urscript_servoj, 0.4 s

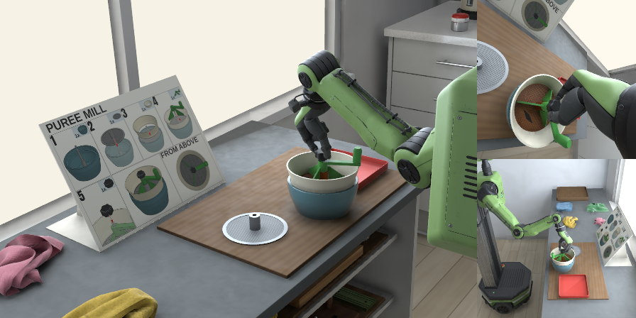R joints 42 25 78 -100 3, 587 -415 150, -33 -18 -93, 89 -40 -23, 14, tips 17 26 124, 15 66 125, 6 44 69, -10 40 61. Torso joints 689. Base. Camera -189 808 764, 59 -70 -40, -78 -62 -5
servoj([0.7249, 0.4348, 1.3571, -1.7475, 0.0559])
rq_move(218)
set_thumb([0.017, 0.026, 0.124])
set_index([0.015, 0.066, 0.125])
set_middle([0.006, 0.044, 0.069])
set_ring([-0.010, 0.040, 0.061])
set_torso([0.689])
set_base([0.000, 0.000, 0.0000])

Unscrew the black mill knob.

servoj([0.5764, 0.4219, 1.5686, -1.6057, -0.4899])
rq_move(255)
set_thumb([0.016, 0.044, 0.119])
set_index([0.018, 0.048, 0.119])
set_middle([0.006, 0.044, 0.065])
set_ring([-0.010, 0.041, 0.058])
set_base([0.000, 0.000, -0.0003])
